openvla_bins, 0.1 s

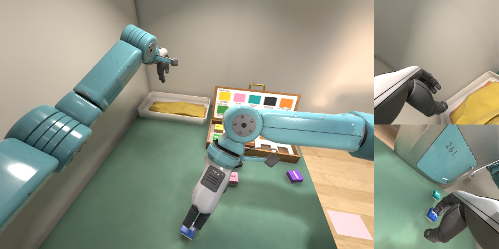R 37 196 392, -9 70 71, -57 55 -62, 46, tips 15 16 124, 21 78 125, 4 78 126. L -86 -187 636, 4 51 86, -10 86 -51, 33, tips 15 -23 124, 21 -71 125, 4 -71 125. Base. Head 0 40. Camera 460, 0 -76 -64

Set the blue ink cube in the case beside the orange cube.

121 136 126 127 122 125 123 128 128 128 128 128 128 128 128 128 128 128 128 128 128 128 88 128 128 128 128 128 128 128 128 128 128 128 128 128 128
